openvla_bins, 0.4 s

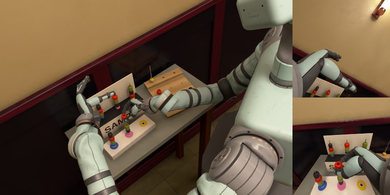R -84 76 1069, -62 71 34, -37 -64 67, 9, tips 13 25 104, 13 54 105, 5 38 53. L -144 -34 830, 54 -63 56, 84 45 -30, 81, tips 13 10 103, 18 -89 104, 3 -89 105. Camera 962, -12 -68 -72

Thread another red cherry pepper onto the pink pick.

131 144 145 128 128 128 0 128 128 128 128 128 128 128 128 128 128 128 128 128 128 128 255 128 128 128 128 128 128 128 128 128
